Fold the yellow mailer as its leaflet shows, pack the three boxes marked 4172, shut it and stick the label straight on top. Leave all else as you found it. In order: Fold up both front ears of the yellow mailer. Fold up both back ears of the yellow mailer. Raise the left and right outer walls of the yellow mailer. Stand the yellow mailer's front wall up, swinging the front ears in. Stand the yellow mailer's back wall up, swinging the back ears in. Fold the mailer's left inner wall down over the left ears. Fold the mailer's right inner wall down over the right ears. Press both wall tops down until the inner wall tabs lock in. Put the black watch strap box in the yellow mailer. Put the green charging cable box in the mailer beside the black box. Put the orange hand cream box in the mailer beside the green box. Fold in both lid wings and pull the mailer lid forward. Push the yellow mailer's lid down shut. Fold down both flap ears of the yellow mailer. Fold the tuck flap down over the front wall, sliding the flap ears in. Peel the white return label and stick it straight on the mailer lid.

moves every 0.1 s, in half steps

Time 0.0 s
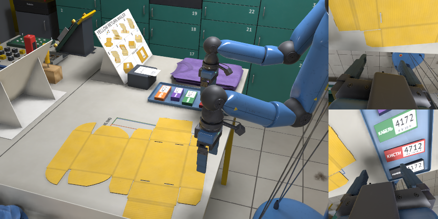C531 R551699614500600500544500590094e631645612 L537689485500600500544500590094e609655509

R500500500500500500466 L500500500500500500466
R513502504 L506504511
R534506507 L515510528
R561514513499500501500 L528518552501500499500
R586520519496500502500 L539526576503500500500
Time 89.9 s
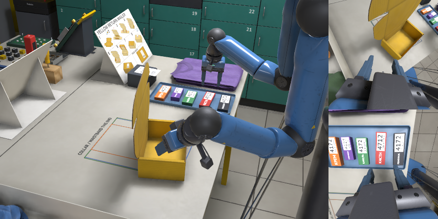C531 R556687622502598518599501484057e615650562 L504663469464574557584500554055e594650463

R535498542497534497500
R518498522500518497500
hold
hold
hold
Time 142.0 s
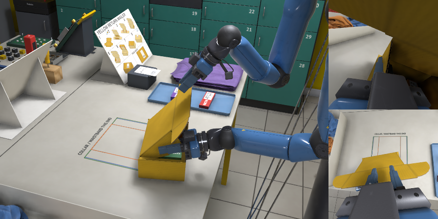C531 R514649535442581506510500600035e606649565 L498690503402520497494486599007e615650460

R423546514498500479500
R447560511498500479500
R468568509499500480500
R483564506498500485500
R490550505498500487500
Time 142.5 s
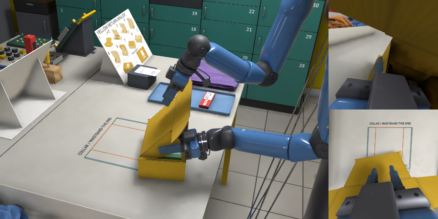C531 R503665538458591504509500600035e595646563 L498690503402520497494486599007e615650460

R496528504
R499508501
R500502500
hold
R500500500
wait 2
R499500501
hold
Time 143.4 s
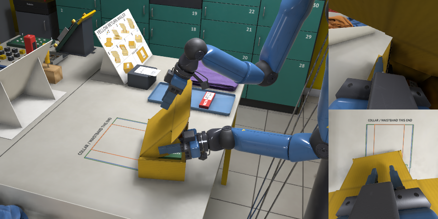C531 R502667538459591504509500600035e594646563 L498690503402520497494486599007e615650460

hold
hold
R504504498500500497500 L499500499494506500529
R507508498 L497500497490512502500
R508508500500500494500 L497500494489512501500
R508508500 L497500494489512501500
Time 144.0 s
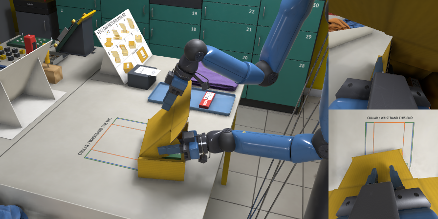C531 R504669538462592504509500600035e594646563 L498690502402519503501492600015e617649459

R506506500 L498500496487514502500
R506504500 L503500497487512502500
L524496495
L551490492497502500500
R503500500 L577488486499502499500
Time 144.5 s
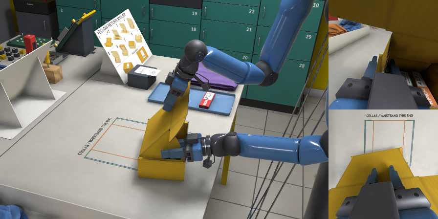C531 R504669538462592504509500600035e595646563 L503689501402519509509500600036e623648456

L585486480497502494500
L562490470491502486500
L532494462486504479500
R500502500 L517496461485506478500
L512496463483506477500
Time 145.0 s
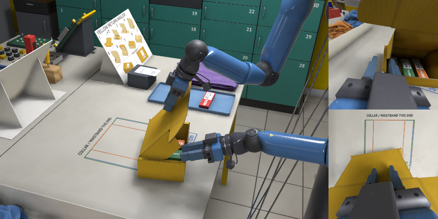C531 R505670538462592504509500600035e595646563 L517687492406534510513508599036e638643448

L510496466483508480500
L506498470484510482500
R503500500 L503498470484510482500
L501498466481510480500
L501498460476512476500
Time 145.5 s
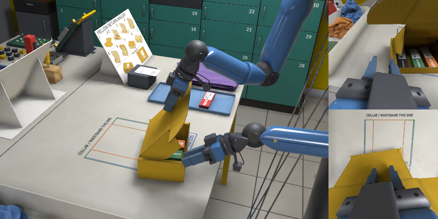C531 R505670538462592504509500600035e595647563 L519686483415552510524520595036e644642455

R503506500500500497500 L499496459472518472500
R511516499500500494500 L494496459467530470500
R517526499498500493500 L491496459463538472500
R518534498502494491500 L488494457459542474500
R518542495505480488500 L485492451453548468500
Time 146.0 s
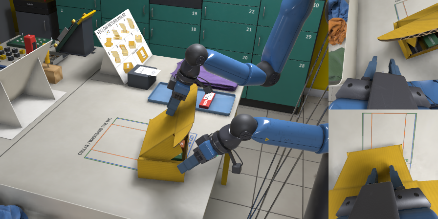C531 R508675538466594503508499600035e597647564 L517685472435575511556538574036e635646465

R519548491511462485500 L485492451453548468500
R514546488516444485500 L490494461463538475500
R505540486519430488500 L492498473472534483500
R502536483518424489500 L491498486471548493500
R502534483517424491500 L491500495469562499500
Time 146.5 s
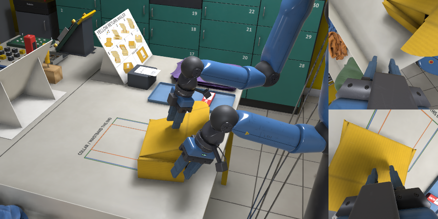C531 R510687534477597502455487588035e596647563 L513684463454589505585543529036e618649466

R501532482515424492500 L491502498467566500500
R498532482515426492500 L491502498467568500500
R496532483512432492500 L490502496469568499500
R495528485511440494500 L492502506473558500500
R494520489507454495500 L497504530486532501500
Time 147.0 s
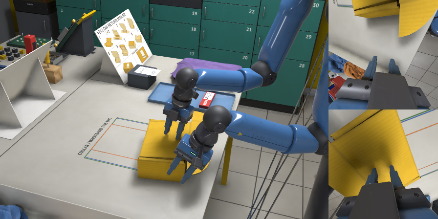C531 R510695529483599502410484540036e592645561 L511684462458590507583542463036e613650466

R495512493504470498500 L506510556
R497506497 L508514583
L509514589
R499500501500500500500 L506512570
L504508547
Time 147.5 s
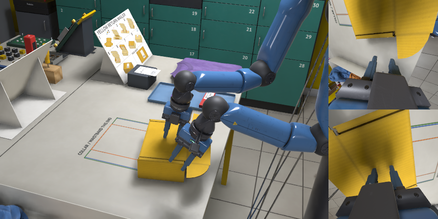C531 R509697528484599502405485527035e591645560 L513688481458591506582541459036e615650464

hold
L499500504
hold
hold
R500480506500500500540 L501500499500500500540
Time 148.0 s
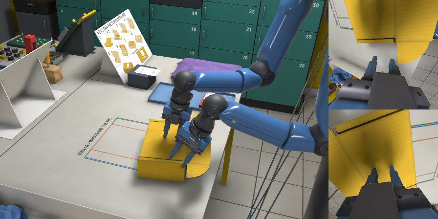C531 R509696528485599502405485527035e591645560 L513688484458591507582541459036e614650464

R502460513501498501540 L501500499500502500540
R507452528502494504540 L501498499500502500540
R516454545505488507540 L501498499500500500540
R524468565506480511534 L503500497500500500540
R531482582508472515500 L503500497500502500535
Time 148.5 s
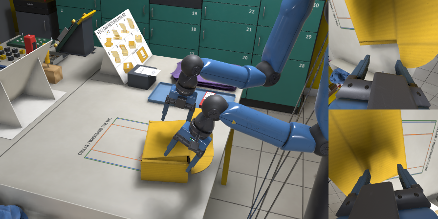C531 R513686541478597503404477515085e597647564 L513688484458590508581541459075e615650464

R536488592511470518500
R537488593512468519500 L503498497
R537488590511468518500
R534490585509470517500 L503500497500502500500
R526498567509476514500
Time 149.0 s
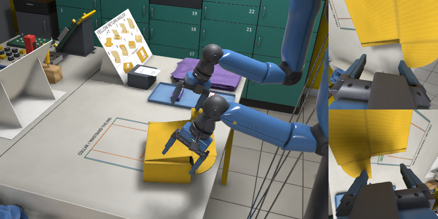C531 R523683565461592502409462484093e620650573 L513688483458590508581541458094e615650464

R519510547508484510500
R510524525504492504500 L500500497
R502534507 L500504497
R499536501501500501500 L500516497500502500500
R500536500 L501528499
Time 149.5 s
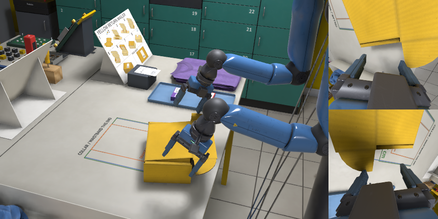C531 R525690570458591503411459478093e628649573 L514690482458590509580541457094e616650464

R501536499 L503534503
R503538494 L505536507
R504536487500500503500 L506536511500500503500
R506532481500500506500 L508532515500500506500
R507526477501500514500 L512526519501498514500
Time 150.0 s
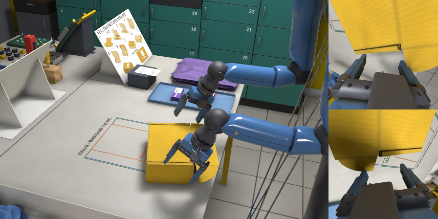C531 R525700567454589503413456478093e631649574 L515700485455589508579544457094e618649463

R509518473502502521500 L517518523502498521500
R513510468501500523500 L520510529504500522500
R511504467501500520500 L520506532504500520500
R507504469503500511500 L516504530499500513500
R501504472506500503500 L510504525496500504500
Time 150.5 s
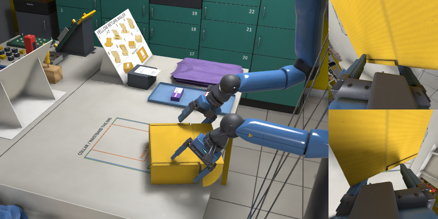C531 R528702558441581506421444476093e638648579 L520702493441581509571556457094e627648458

R499502477507500495500 L505502521493500499500
R496502483507500495500 L501502517493498496500
R496504486 L501504514497498497500
R494506489499504504500 L501508511503498503500
R491506489499506510500 L498510511508498510500
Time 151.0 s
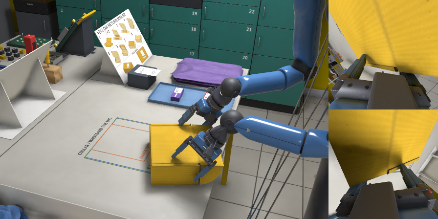C531 R528704557441580510421446471094e636648579 L520703494440580502570553452094e625648457

R490506491498506514500 L495512512510498512500
R487506491498506514500 L492514512510498512500
R487504491498506511500 L491512513510498509500
L491512513510498507500
hold
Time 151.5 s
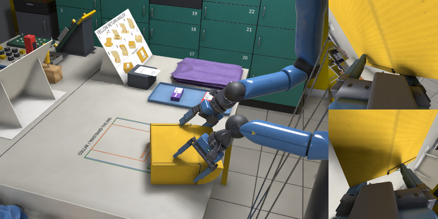C531 R528704556435575510426440469094e638647581 L520703494434575503565559452094e627647455

R485506492
L489510512
L491508510
R489502498496506504500 L493504505509498502500
R490496502497504503500 L494498497506498503500
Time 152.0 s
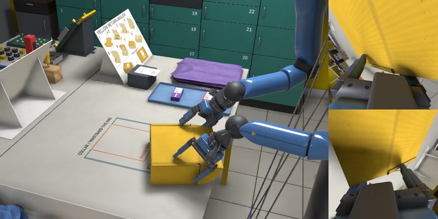C531 R528704556435576510426440470094e639647581 L520704494434575504565559452094e628647455

R493492507499502501500 L498492490503498500500
R498490511499500499500 L505486486501496499500
R502490513497496497500 L519488482504492496500
R502492513497492494500 L529494480508486491500
R501494511494490492500 L534498480509484490500
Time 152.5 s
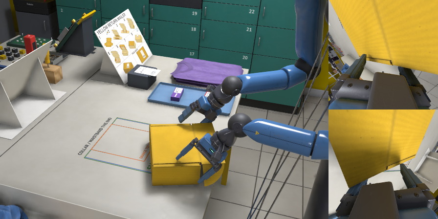C531 R527702559438578505425443467093e640647579 L524701490438578502571557459094e631646454

R498496509491488489500 L532498480509482490500
R496498507492488488500 L527500482508484488500
R495498506492490490500 L523500486507488490500
L514500494505492494500
R500498500499498499500 L504500498
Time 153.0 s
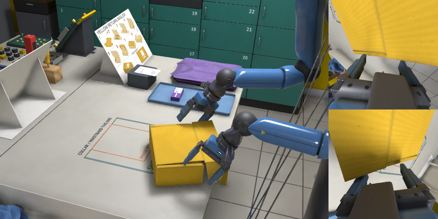C531 R527701561444583495424446464093e639648576 L530701486444583500579554471094e635645453

hold
hold
L500500500
hold
hold
L500502500
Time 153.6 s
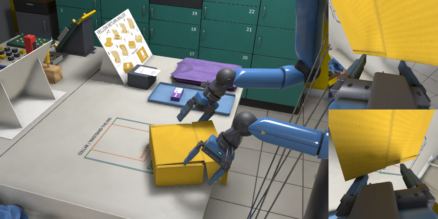C531 R527701561444583495424446464093e638648576 L530701486444583500579554471094e635645453

R500500500
hold
hold
R496504499500494500500
R493510499501488501500
R496514499500490503500
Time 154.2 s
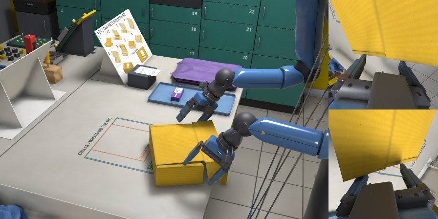C531 R526702560444583493426446460093e638648575 L530701486444583500579554471094e635645453

R501514499
R501508499 L507502501500496500500
R501502499 L516502503500492500500
L519502503499492501500
L514502502500492503500
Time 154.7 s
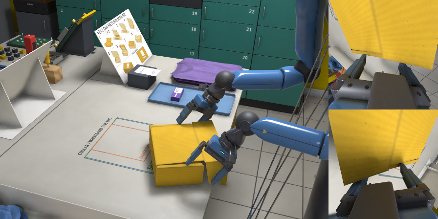C531 R526704560444582492427445459093e638648575 L533702487444583497580554474094e636645450

L507502501
hold
hold
R501490499499500507500 L503498503499500507500
R504482498498500514500 L507496507498498514500
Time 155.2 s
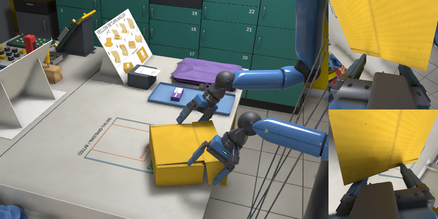C531 R526703560442581491428444459093e639648575 L534702487441581496579556476094e636644448

R508486491498500514500 L509498511498498514500
R511496485498500511500 L506500517501500511500
R506500484500500503500 L504502517500500503500
R503504484503500494500 L501504517500500494500
R499504486504500490500 L497504516498500490500
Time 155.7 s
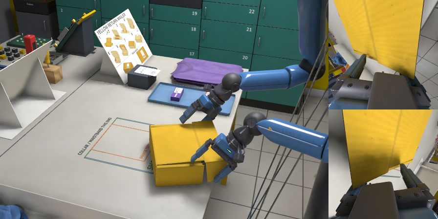C531 R528702557437577491431440460093e642647577 L535702491437577495576561476094e634644445

R501504487507498490500 L496504513494500489500
R501504487508498491500 L499502513494500489500
R502504489508500494500 L501502511495502490500
R501506493 L499508507496502496500
R500508497500500503500 L499512504497500503500
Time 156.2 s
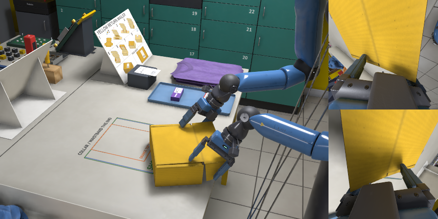C531 R528703554442582496428447455094e638648578 L535703494443581491580553472094e629646448

R497508497499502510500 L497510503500498508500
R496504496499502513500 L496508502499498513500
R496504496498502511500 L493506502498498511500
R496504496498502509500 L494506503499500510500
R497502497497502506500
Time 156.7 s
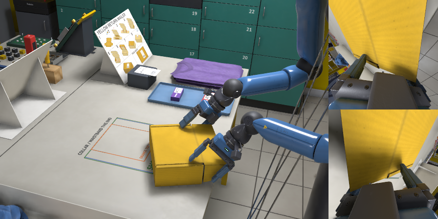C531 R527704554434575495434439455094e641647579 L534704494434575491574561471094e629645445

hold
hold
R497502497 L496504502500498500500
R497502497499504501500
R497502497499504504500 L496504502500496503500
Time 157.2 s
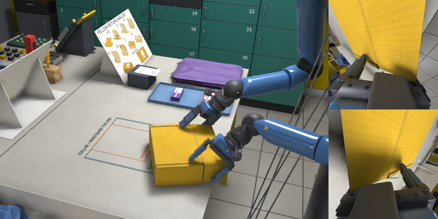C531 R527704554433574495435438456094e642647579 L534705494433574491573562471094e629645445

R496502496499502504500 L496504502500496503500
L496504502
L496504502500498500500
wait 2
R499502499499504501500
L496504502501498501500
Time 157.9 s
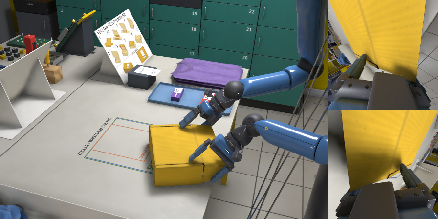C531 R527705554431573494437437455093e642647580 L534705494432572490572564471094e629645445

R497502497
R497502497496504502500 L496504502504498501500
hold
R496502496497504503500 L494504503503498503500
R496502496497502503500 L494504503503498503500
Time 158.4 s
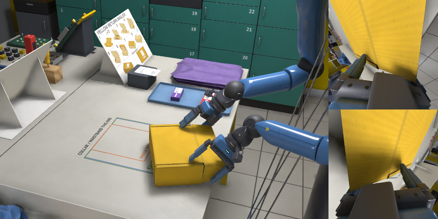C531 R527705554431572494437436456094e642646580 L534705494431572492571565472094e630645444

R496502496494502503500
R494502497 L494504503506498503500
R496502499496504502500
R496502499497504503500 L494502503500498503500
R496502499500504503500 L496502502497496503500
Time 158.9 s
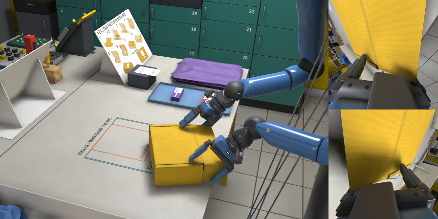C531 R527705554430571492438434457094e643646579 L533705494429571493569567473094e630645444

R496502499502504504500 L496504502496496502500
R494502497503504506500 L493504502496496502500
R496504499502506504500
R493504499502506504500 L493504502497496503500
R491504498500504506500 L493506502497496503500
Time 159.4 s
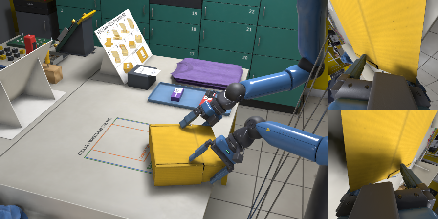C531 R527705554428569495439434455094e643646580 L533705493428569490568567471094e629645444

R491506498499504507500 L490506502500496506500
R489506498496506510500 L487508502500496508500
R489508498495506512500 L487508502501496511500
R490508496 L489508503
R491508498497504503500
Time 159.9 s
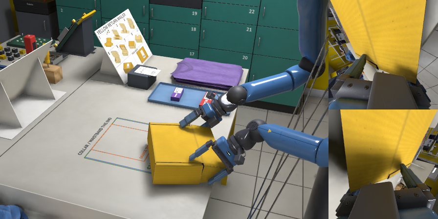C531 R526705554424564494444430456094e643646581 L533705493424564489563571470094e629645443

hold
hold
R493506499499504499500 L492508503500496497500
R494506497498504496500 L492508503500496494500
R496504499498504493500 L492506503502496491500
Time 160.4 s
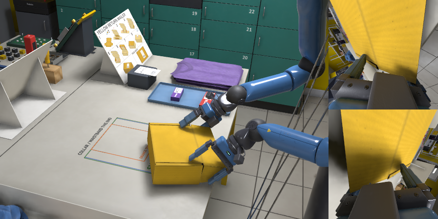C531 R525705554424565494444430456094e643646580 L532705493425565489565570470094e628645443

R494502500500504492500 L494504503502498491500
R496498507500506492500 L497500497502498491500
R498492511498504493500 L500494492501496493500
R502490510500502492500 L504492490501496490500
R506492505501502487500 L507492495502498486500
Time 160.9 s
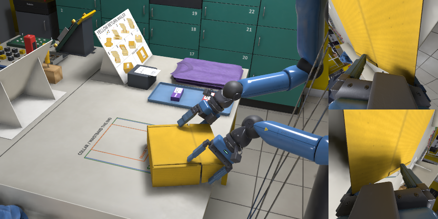C531 R525704555430571494438435456093e642647579 L532704492431571490571565472094e630645445

R509496502501502484500 L507496501502500486500
R507496501502500483500 L506496503502500483500
R504496501502500483500 L506496500502500483500
R504496498502500483500 L506496500502500483500
hold
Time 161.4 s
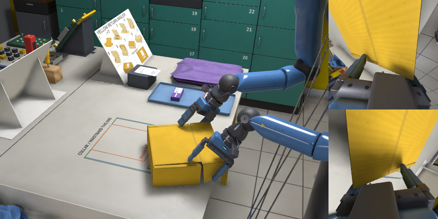C531 R527703555442581496428447456093e638648578 L534703492442581491580554473094e630646448

R501498499500500497500
hold
hold
R498500496499500499500 L499502504503500500500
R500500492 L497502506504500498500
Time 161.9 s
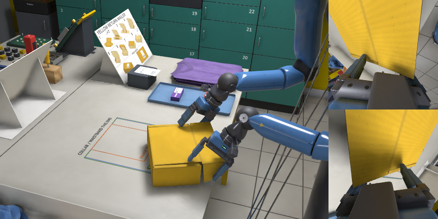C531 R527702555443582496427448456093e637648578 L534703492443582492580553473094e630646448

R500500492497500500500 L496502507
R501502493 L496502507
R498506496499500501500 L497506506500500503500
R498510496499502504500 L497510506500500506500
R496508496499502510500 L496510504500500508500
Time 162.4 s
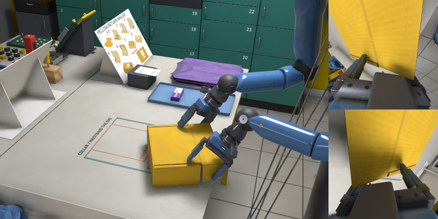C531 R527704554442581495428446456094e637648578 L533704493442581492579555473094e629646448

R496506496498502514500 L494506503499500513500
R496504496498502514500 L494506503499498513500
R496504496498502511500 L494504503499498510500
R496502496498502509500 L496504504500500506500
R497502497497504506500 L496504504500498503500
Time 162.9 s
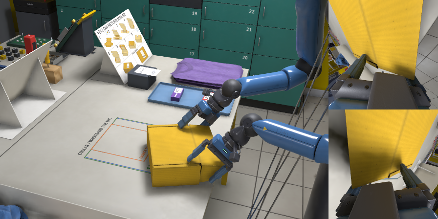C531 R526704553434574494435438456094e640647579 L532705493433574492573563473094e630645446

R497502497 L497504503500498503500
L497502503
hold
hold
R496502496497502503500 L496504502
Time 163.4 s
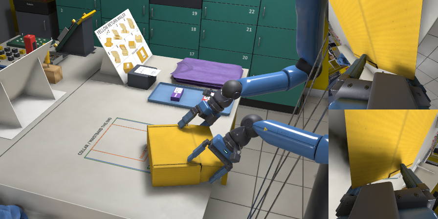C531 R526704554433574494435437456094e641647579 L532705493432573492572564472094e630645445

R496504496499502504500 L494506503500498503500
R494506497499504507500 L494506503500498506500
L493508502500498506500
R490506496496504507500 L490508502500498506500
R490506496498504509500 L489508503500498506500
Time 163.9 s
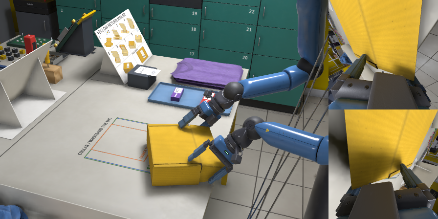C531 R525705553429570493439434457094e642647579 L532705493429570492568567472094e630645445

hold
hold
hold
hold
R496502496 L494504503500496500500
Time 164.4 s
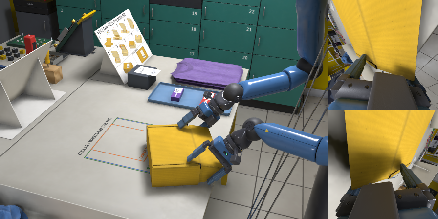C531 R525705553428569493440433456094e642647579 L531705493428568492567568471094e630645445

R490502493497504503500 L487502502497496503500
R484504494496504513500 L482504502498496511500
R481504494495504520500 L480506501499496518500
R487504494497504516500 L488498495502496510500
L498488487502496491500
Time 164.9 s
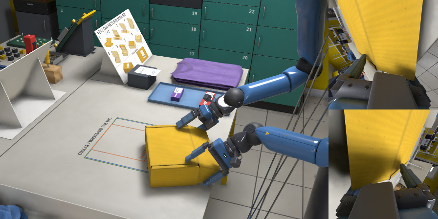C531 R522706552421561493447427457093e641647580 L529705492422562490562573471094e629645445

R496502499 L508480485506496467500
L518476492509496449500
L520474499510498444500
L517476502512496446500
L506480497513484450500
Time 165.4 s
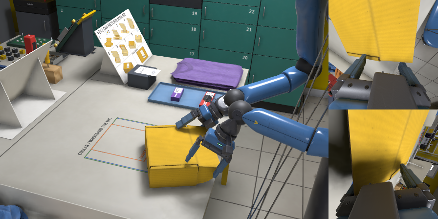C531 R522706552421561493447426459093e641647580 L533699490458591495589540479094e629647453

L494482495513472453500
L488482492513464453500
L486482495512462454500
L486488512508472467500
L489494533505482483500
